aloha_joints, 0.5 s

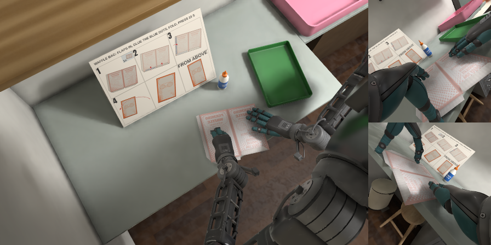R joints 8 34 -94 102 -44 -74 106, 217 -74 848, 19 0 -98, 98 4 19, 30, tips 55 104 74, 27 144 97, 4 154 102, -18 145 98. L joints 5 51 -69 112 -19 -28 56, 308 104 901, 15 -11 -98, -74 65 -19, 96, tips 15 18 121, 21 -105 124, 4 -107 125, -12 -106 122. Torso joints 671. Base. Camera 195 457 2070, 23 -27 -94, -76 -65 0
[0.094, 0.891, -1.202, 1.955, -0.337, -0.488, 0.973, 1.00, 0.015, 0.018, 0.121, 0.021, -0.105, 0.124, 0.004, -0.107, 0.125, -0.012, -0.106, 0.122, 0.139, 0.600, -1.637, 1.783, -0.770, -1.299, 1.844, 0.31, 0.055, 0.104, 0.074, 0.027, 0.144, 0.097, 0.004, 0.154, 0.102, -0.018, 0.145, 0.098, 0.671, 0.000, 0.000, 0.000]

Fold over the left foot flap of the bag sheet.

[0.150, 0.863, -1.221, 1.949, -0.276, -0.512, 0.935, 1.00, 0.015, 0.008, 0.125, 0.021, -0.105, 0.124, 0.004, -0.106, 0.125, -0.012, -0.106, 0.122, 0.141, 0.603, -1.632, 1.784, -0.723, -1.281, 1.830, 0.15, 0.055, 0.104, 0.074, 0.027, 0.144, 0.096, 0.004, 0.134, 0.119, -0.018, 0.145, 0.098, 0.671, 0.000, 0.000, 0.000]
